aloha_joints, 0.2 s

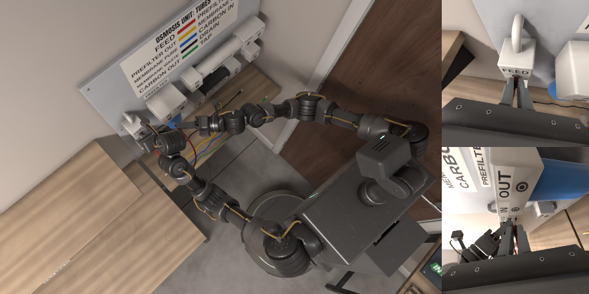R joints 56 -4 -66 81 -9 -34 -51, 629 231 1219, 63 75 -21, 5 -31 -95, 9. L joints 43 6 11 101 -38 -101 -160, 682 358 1220, 67 23 -71, 7 -97 -25, 9. Torso joints 915. Base. Camera 195 399 2321, 23 -20 -95, -64 -77 1
[0.745, 0.104, 0.188, 1.758, -0.663, -1.771, -2.797, 0.08, 0.980, -0.067, -1.148, 1.407, -0.155, -0.599, -0.888, 0.08, 0.915, 0.000, 0.000, 0.000]

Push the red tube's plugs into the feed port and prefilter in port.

[0.752, 0.137, 0.150, 1.712, -0.661, -1.714, -2.757, 0.00, 0.980, -0.067, -1.148, 1.407, -0.155, -0.598, -0.888, 0.00, 0.915, 0.000, 0.000, 0.000]
